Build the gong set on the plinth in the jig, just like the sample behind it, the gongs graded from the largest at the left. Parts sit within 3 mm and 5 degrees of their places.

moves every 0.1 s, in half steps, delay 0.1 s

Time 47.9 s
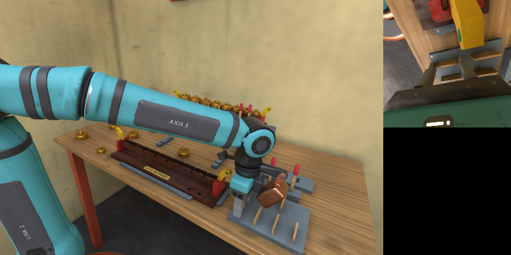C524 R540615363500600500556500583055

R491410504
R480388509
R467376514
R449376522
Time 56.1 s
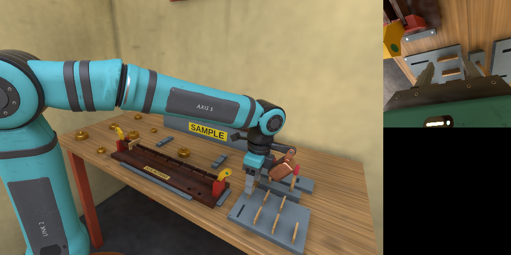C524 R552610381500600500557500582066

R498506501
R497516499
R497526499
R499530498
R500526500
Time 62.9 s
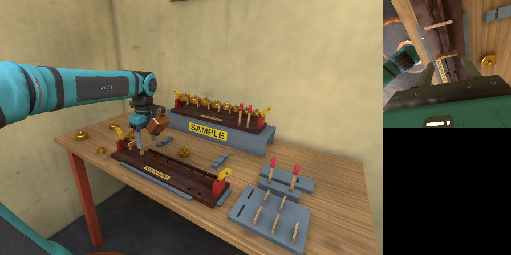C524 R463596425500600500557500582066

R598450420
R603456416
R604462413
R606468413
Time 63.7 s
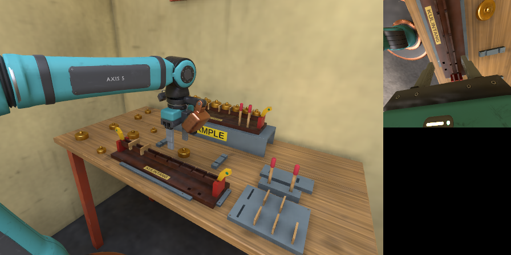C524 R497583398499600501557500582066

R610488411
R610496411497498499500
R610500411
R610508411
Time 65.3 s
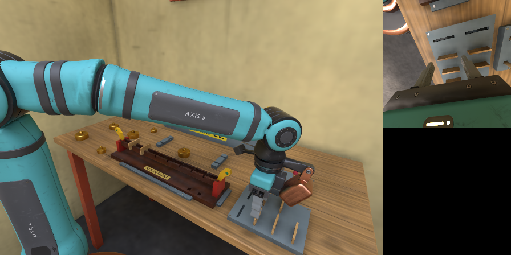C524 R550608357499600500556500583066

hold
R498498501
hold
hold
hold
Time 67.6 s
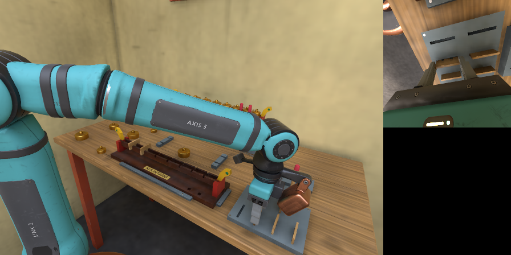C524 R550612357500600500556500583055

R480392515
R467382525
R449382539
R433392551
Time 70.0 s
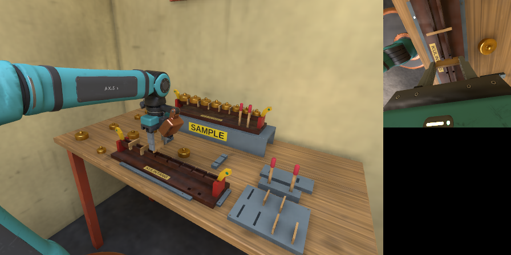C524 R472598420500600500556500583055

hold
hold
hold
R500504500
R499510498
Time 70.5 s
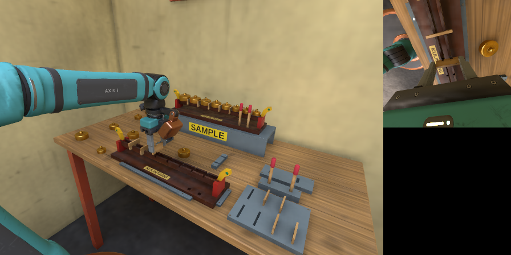C524 R471599420500600500556500583055

R499514498
R497514497
R496514495
R496514495
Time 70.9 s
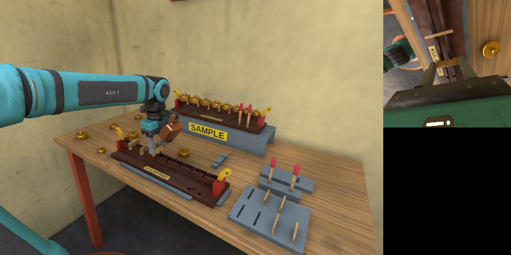C524 R471602420500600500556500583055

R497516497
R498518496
R499514498
hold
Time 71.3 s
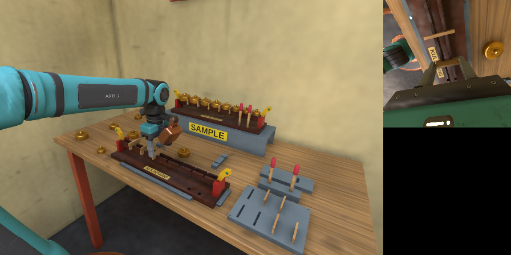C524 R471605419500600500556500583055

hold
R497502499500502500511
hold
hold
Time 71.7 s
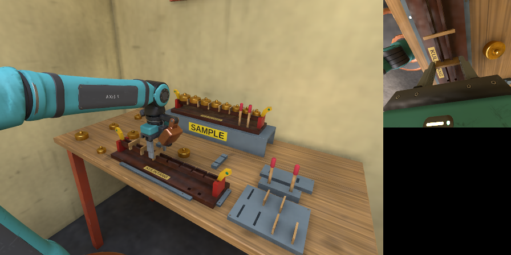C524 R471605419500600500556500583065

hold
R499494498
R499480498
R503462497
R521444489
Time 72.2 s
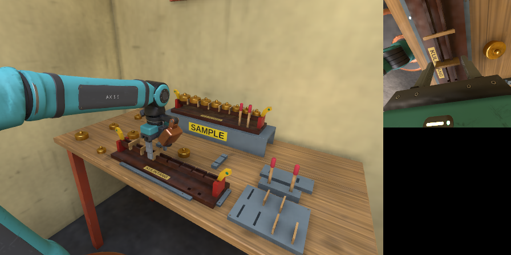C524 R471604419500600500557500582066

R544434476
R575434461
R598438449
R615446439
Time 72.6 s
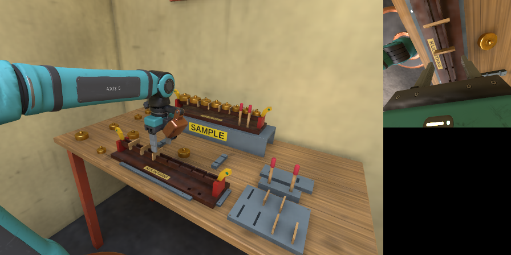C524 R479594415499600500557500582066

R623452436499498498500
R626462434
R628466434
R630472433
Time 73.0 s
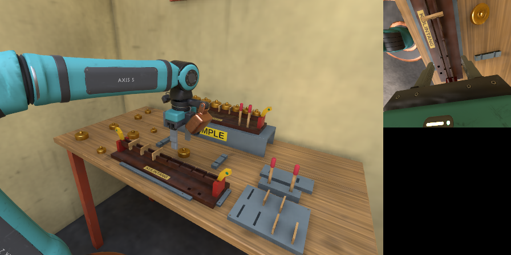C524 R500586405499600501556500583066

R632478432
R631486430
R632492432
R632502432
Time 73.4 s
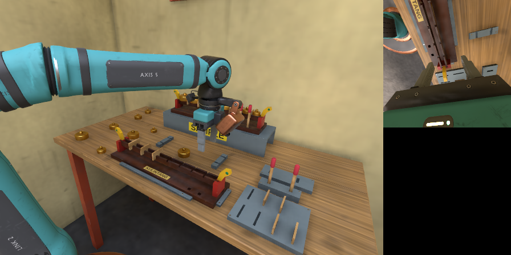C524 R521583394499600501556500583066

R632510432
R628524434
R625540435
R613564440
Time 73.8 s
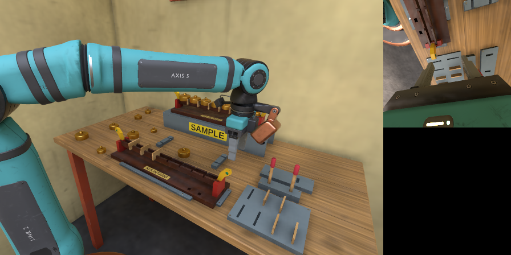C524 R543585384499600501556500583066

R601582447
R577596460
R552600473
R529588485
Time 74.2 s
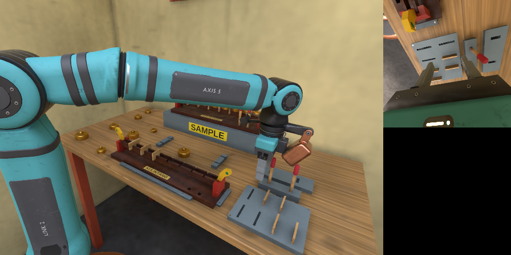C524 R559598375499600500556500583066

R512570493
R503542497
hold
hold
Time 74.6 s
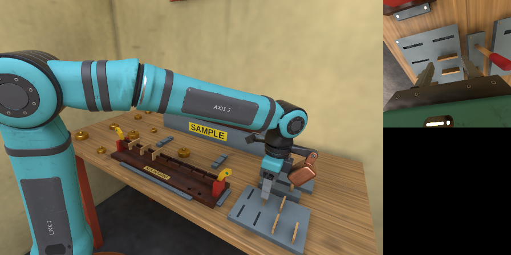C524 R562609374499600500556500583066

R498500501
hold
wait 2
R498506501
R498516501
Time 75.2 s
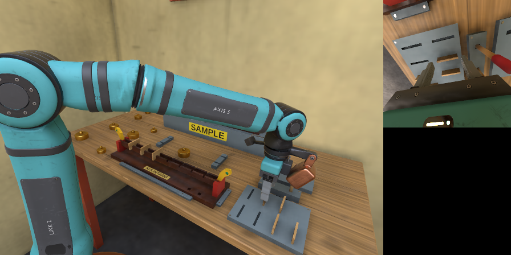C524 R562610374500600500556500583066

R498524501
R498528501
R497526499
R497522499
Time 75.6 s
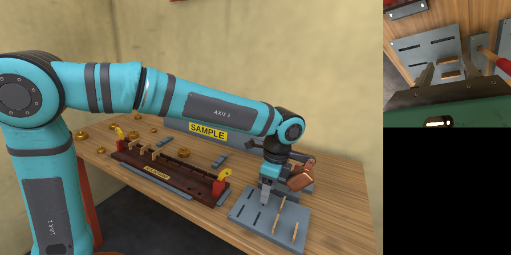C524 R562614374500600500556500583066

hold
R498506501
hold
R498500501499500498460
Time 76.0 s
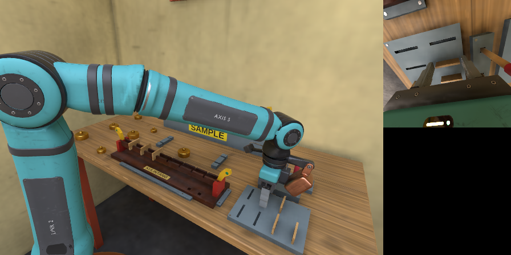C524 R562617374500600500556500583066

R498498501499500498460
R497498499500500500460
R497496499500500500490
R497494499500500500490
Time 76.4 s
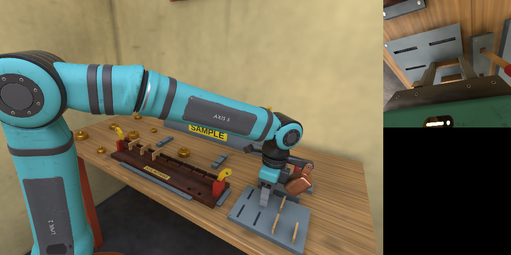C524 R562617374500600500556500583055

R498480501500500500490
R498462501
R495432504
R489408509
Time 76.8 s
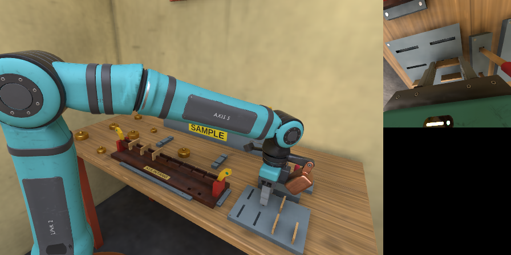C524 R562613374500600500556500583055

R475388522
R457382536
R434390555
R416406569
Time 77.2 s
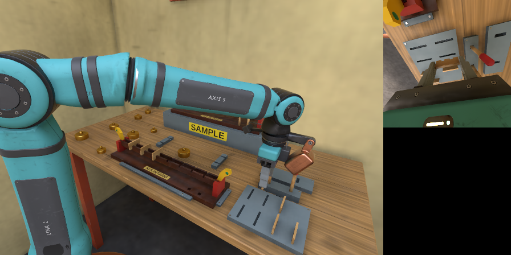C524 R557596378500600500556500583055

R399430579
R387450582
R377470579
R373484575
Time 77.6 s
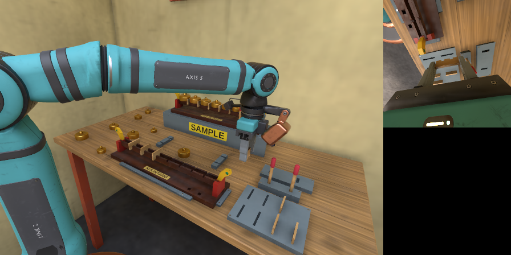C524 R541584391501600499556500583055

R368498568
R365508561
R363516555
R360524550
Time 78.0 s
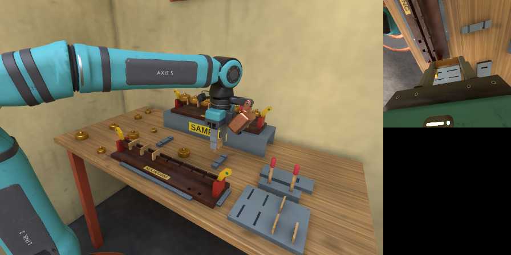C524 R522584401501600499556500583055

R361534541
R362540534
R372546527
R389550520
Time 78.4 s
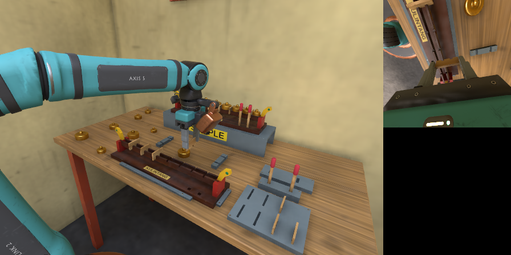C524 R500589409501600499556500583055

R420550513
R450546506
R475532502501502502500
hold
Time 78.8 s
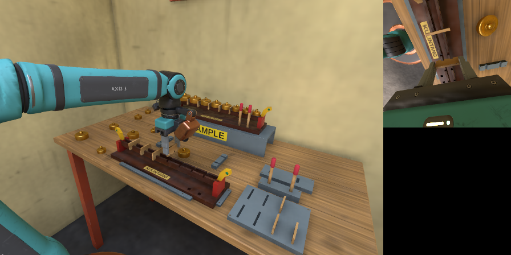C524 R484597411500600500556500583055

hold
hold
hold
R499504498
R499510498
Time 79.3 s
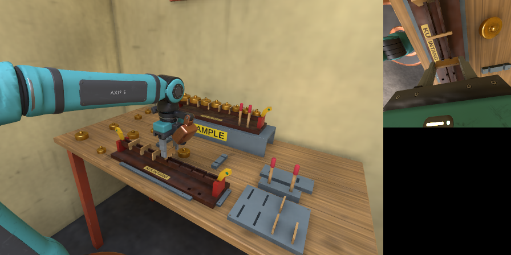C524 R484599412500600500557500582055

R497514497
R497516497
R496514495
R496514495
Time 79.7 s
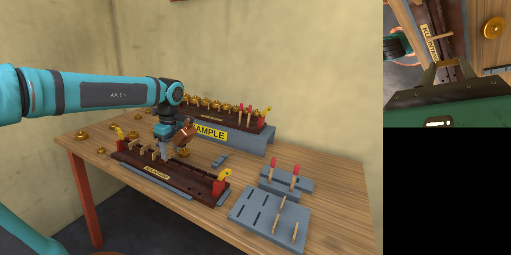C524 R484602411500600500557500582055

R497516497
R497518497
R499514498
hold
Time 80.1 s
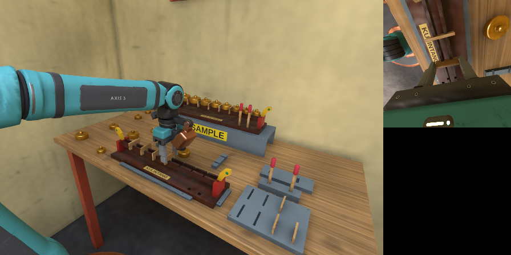C524 R483605411500600500557500582055

hold
hold
R497500499500500500511
hold
hold
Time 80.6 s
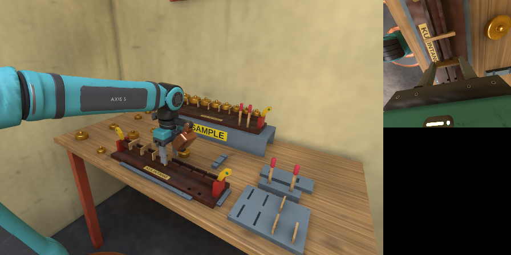C524 R483605411500600500557500582066

hold
R499490498
R499474498
R508456492
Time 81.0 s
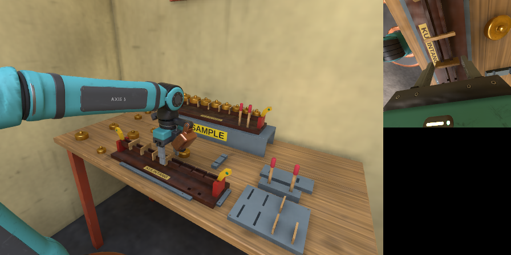C524 R483604411500600500557500582066

R522442480
R546436460
R570438441
R590446426
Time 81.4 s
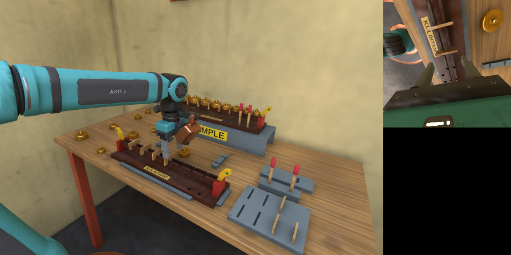C524 R490594406500600500557500582066

R599456418
R604464413
R605470411
R607476410
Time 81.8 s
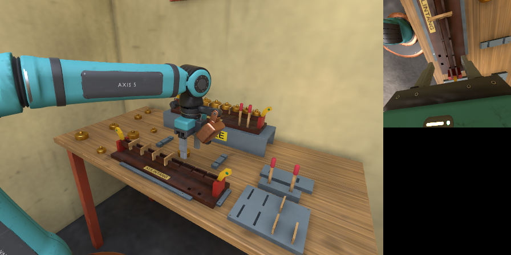C524 R507588392499600501557500582066

R609482409
R611488408
R611492408499498498500
R609500409
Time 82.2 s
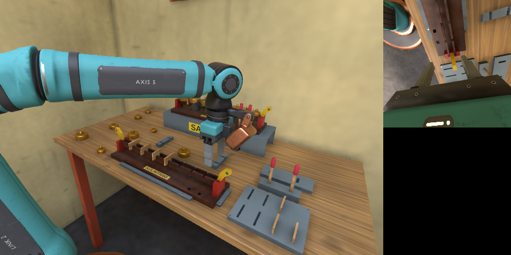C524 R525586378499600501556500583066

R609506409
R610518411
R608528412
R601546417
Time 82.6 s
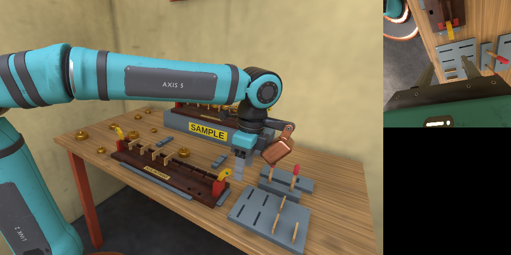C524 R543588363499600501556500583066

R595562422497500497500
R578578434
R557588451
R535586470
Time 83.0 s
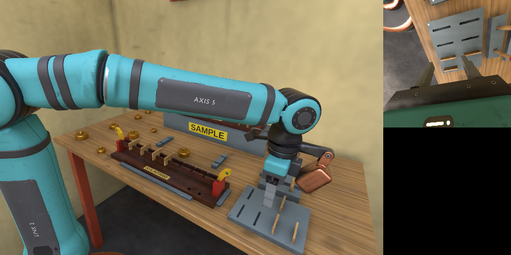C524 R557599352500600500556500583066

R517572484
R506550493
R501526497
R500510500
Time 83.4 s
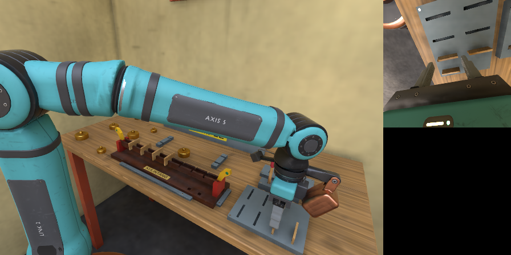C524 R560609350500600500556500583066

R498502501
hold
hold
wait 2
R498506501
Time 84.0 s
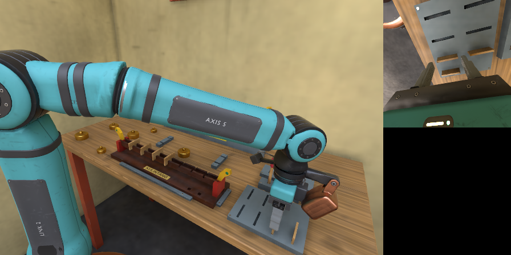C524 R560610350500600500556500583066

R498516501
R498524501
R498528501
R497526499
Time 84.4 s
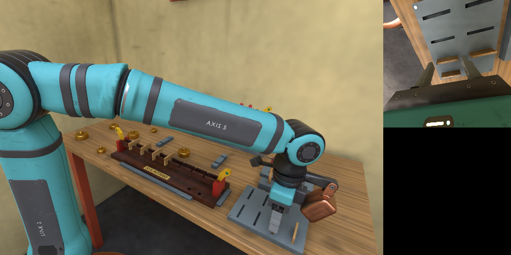C524 R560614350500600500556500583066

R496522500
hold
R498504501
hold
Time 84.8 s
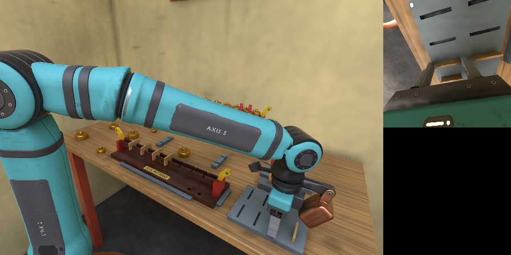C524 R560617350500600500556500583066

R498498501500500500460
R498498501500500500460
R498498501500500500460
R498498501500500500490
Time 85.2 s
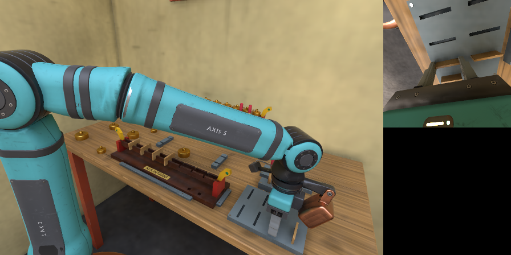C524 R560617350500600500556500583055

R497494499500500500490
R497482499500500500490
R496466500
R481444502
R461430501
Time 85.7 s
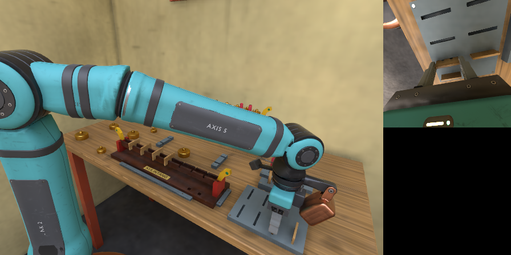C524 R559613350500600500556500583055

R428428505
R402434510
R381444517
R373452524
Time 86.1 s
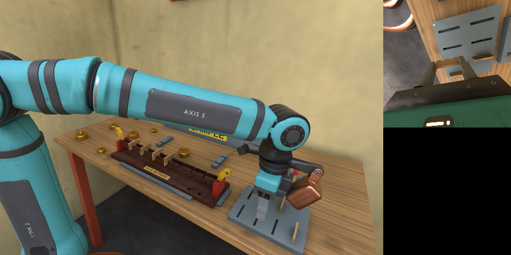C524 R545602351500600500556500583055

R372462536
R372468547
R376474560
R382478571
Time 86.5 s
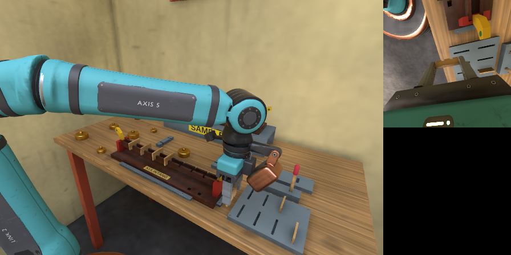C524 R524596358501600499556500583055

R392482584
R402486595
R411490606
R421494615
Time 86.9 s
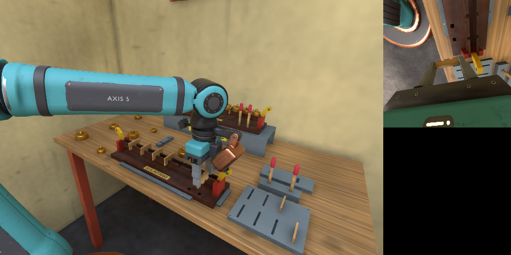C524 R508593373501600499556501583055

R432500621503500501500
R445506624
R458512619
R467516606
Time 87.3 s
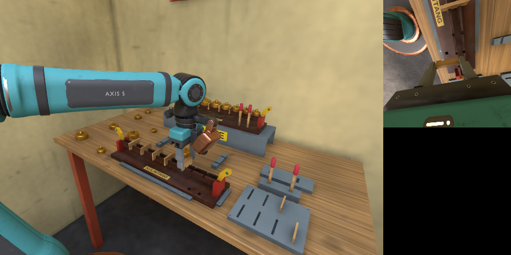C524 R498594393501600499556500583055

R480524579
R487528549
R493522525
hold
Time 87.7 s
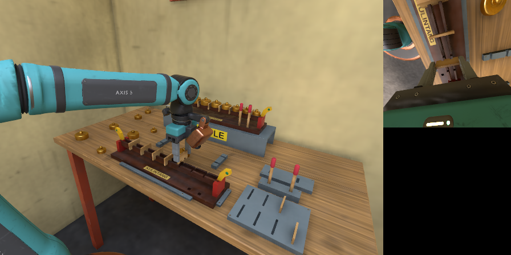C524 R495598403500600500556500583055

hold
R498500501
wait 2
R499504498
R499510498
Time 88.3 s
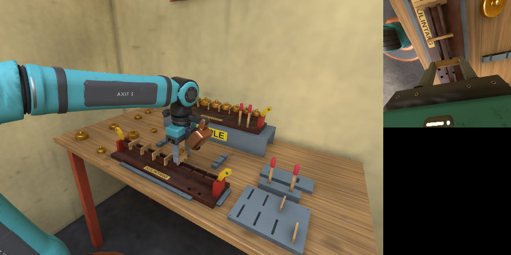C524 R495599404500600500556500583055

R499512498
R497514499
R497514497
R496514495
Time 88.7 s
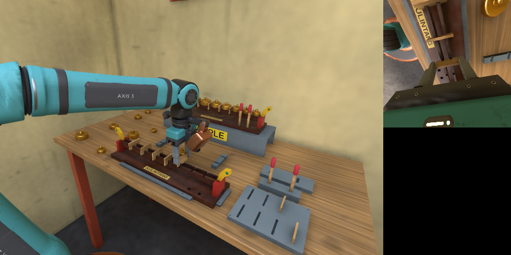C524 R495601404500600500556500583055

R496516495
R497518497
R497514499
hold
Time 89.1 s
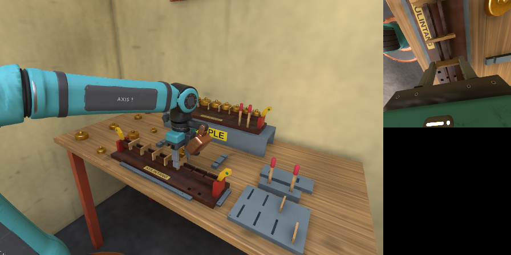C524 R495604403500600500556500583055

hold
hold
R499502498500500500511
hold
hold
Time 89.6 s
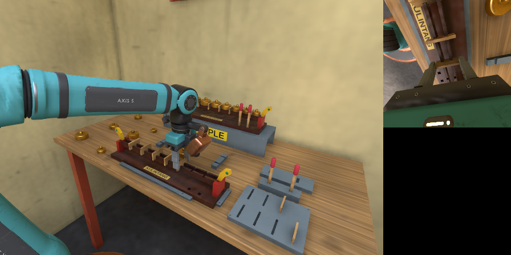C524 R495605403500600500556500583065

hold
R497492499
R497476499
R503458497
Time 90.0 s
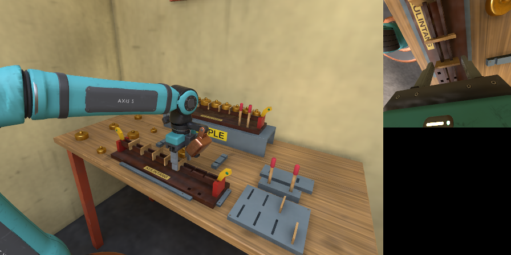C524 R495604403500600500556500583066

R518436490
R540426481
R569428468
R594436455
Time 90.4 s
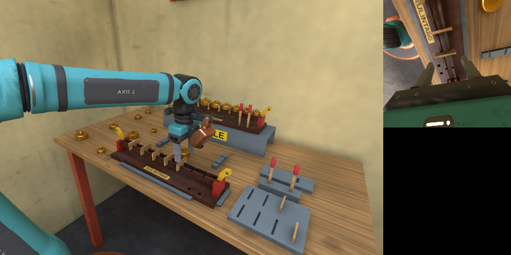C524 R500594401500600500556500583066

R610448446
R619460442
R624472440
R626482439
